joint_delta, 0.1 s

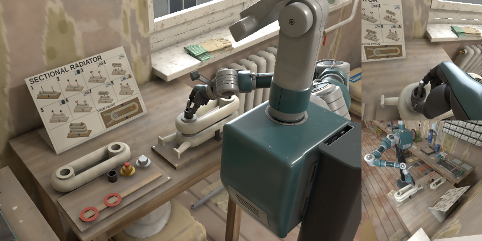R joints 56 64 -70 115 33 -60 104, 573 -208 151, 26 39 -88, 84 -55 0, 16, tips 15 25 124, 16 68 125, 6 45 63, -10 42 56, -22 42 51. Torso joints 732. Base. Camera -291 550 941, 62 -52 -59, -65 -76 -1

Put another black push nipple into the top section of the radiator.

R493498499496492506503485t501514497i502486497m500500500r500499501l500500500 B500500500
